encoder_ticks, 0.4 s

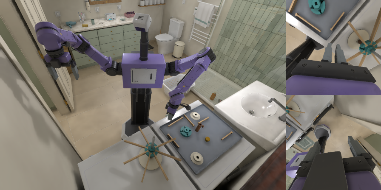R joints 169 37 27 63 68 159 113, 431 -413 581, 0 0 -100, 0 -100 0, 94. L joints 148 33 36 114 -30 -75 -52, 453 177 252, 3 1 -100, 85 -52 2, 15. Torso joints 823. Base. Camera 1013 -67 1022, -71 6 -70, 4 100 4
3973,2465,2353,2760,2817,3857,3338,94,3732,2422,2453,3347,1703,1198,1459,15,823,0,0,2048

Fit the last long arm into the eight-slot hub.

3971,2467,2355,2761,2817,3854,3341,94,3856,2420,2198,3560,1545,1368,1831,15,824,0,0,2048
